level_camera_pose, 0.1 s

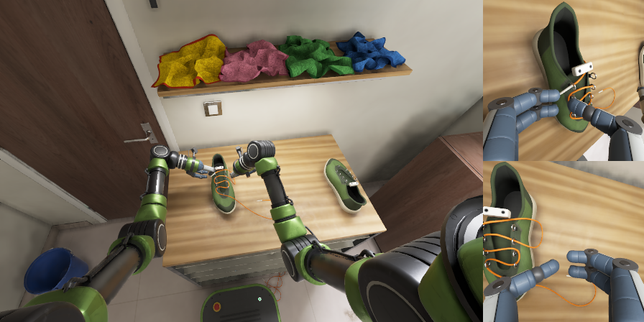R 19 753 499, 7 92 37, 92 -21 34, 10, tips 0 -14 129, 12 13 131, -12 13 131. L -149 786 506, 50 86 14, 86 -47 -19, 10, tips 0 14 130, 12 -13 130, -12 -13 131. Base. Camera 1787, 0 80 60, 100 0 0
R505688375507592537592479534010t500500500i500500500m500500500 L463697376550586514586453481010t500500500i500500500m500500500 B500500500

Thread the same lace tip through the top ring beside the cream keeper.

R505688375507592537592479534011 L464700376546588512588457483010
